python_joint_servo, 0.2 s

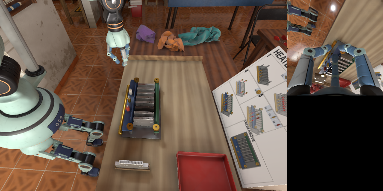R joints -24 8 106 -5 57 27, 391 169 166, 1 0 -100, 100 -1 1, 23, tips 0 -20 147, 17 10 146, -17 10 146. Torso joints 217. Base. Camera 529 -362 566, -6 63 -77, 100 5 -3
arm.servo_j([-0.414, 0.139, 1.843, -0.089, 0.996, 0.468])
arm.gripper.move(0.023)
arm.move_thumb(0.000, -0.020, 0.147)
arm.move_index(0.017, 0.010, 0.146)
arm.move_middle(-0.017, 0.010, 0.146)
torso.move(0.217)
base.move(0.000, 0.000, 0.000)

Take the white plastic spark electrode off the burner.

arm.move_thumb(0.000, -0.020, 0.146)
base.move(0.012, -0.031, -0.001)
